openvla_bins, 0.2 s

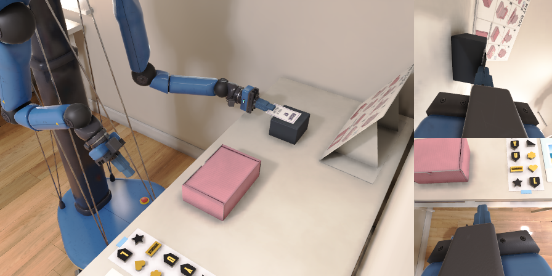R -237 104 1171, 61 75 25, -42 57 -71, 0. L 247 -114 1482, 83 40 -39, 5 -75 -66, 0. Base. Camera 937, 0 -77 -64

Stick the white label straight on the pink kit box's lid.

157 136 116 121 93 98 1 127 121 122 134 122 135 0 128 128 128
